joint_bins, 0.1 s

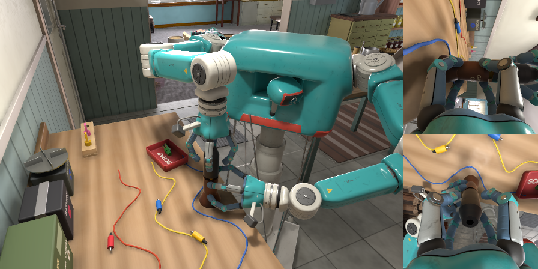R joints 95 29 -65 71 93 -99 -134, 521 -65 137, 1 1 -100, -96 -27 -1, 52, tips 0 -32 123, 33 0 123, 0 33 123, -33 0 123. L joints 68 35 -79 79 9 27 -72, 522 -55 54, 11 -99 -7, 72 4 69, 43, tips 0 29 122, 27 0 123, 0 -28 123, -32 0 122. Torso joints 420. Base. Camera 991 122 521, -77 -35 -53, -42 91 1

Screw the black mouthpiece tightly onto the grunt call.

128 127 129 127 127 127 102 69 128 134 128 122 128 128 128 122 128 134 128 128 128 128 128 128 128 128 128 58 128 128 128 128 128 128 128 128 128 128 128 128 128 128 128 128
